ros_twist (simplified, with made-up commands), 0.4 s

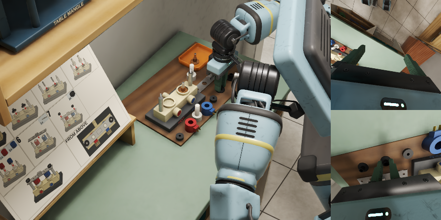R 459 -342 28, 0 0 -100, 40 92 0, 19. L 331 155 301, 0 0 -100, 0 100 0, 110. Base. Camera 320 846 1110, 19 -68 -71, -97 -26 -1

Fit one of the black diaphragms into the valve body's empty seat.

right_twist: {linear: {x: 0.000, y: 0.000, z: 0.004}, angular: {x: 0.00, y: 0.00, z: 0.00}}
right_gripper: {position: 0.010}
left_twist: {linear: {x: 0.000, y: 0.000, z: 0.000}, angular: {x: 0.00, y: 0.00, z: 0.00}}
left_gripper: {position: 0.110}
cmd_vel: {linear: {x: 0.000, y: 0.000}, angular: {z: 0.000}}
